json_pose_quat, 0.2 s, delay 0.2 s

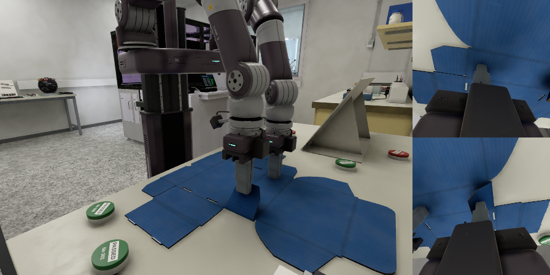R 523 -156 50, 1 0 -100, 23 -97 1, 0. L 483 10 15, 0 0 -100, 23 -97 0, 0. Base. Camera 809 -464 283, -77 57 -28, 59 80 -2
{"right": {"position": [0.523, -0.156, 0.050], "rotation": [0.002, 0.993, 0.117, 0.003], "gripper": 0.000}, "left": {"position": [0.483, 0.010, 0.015], "rotation": [0.002, -0.993, -0.118, 0.001], "gripper": 0.000}, "base": [0.000, 0.000, 0.000]}

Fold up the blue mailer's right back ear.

{"right": {"position": [0.521, -0.143, 0.025], "rotation": [0.001, 0.993, 0.118, 0.003]}, "left": {"position": [0.483, 0.010, 0.009], "rotation": [0.002, -0.993, -0.117, 0.002]}}
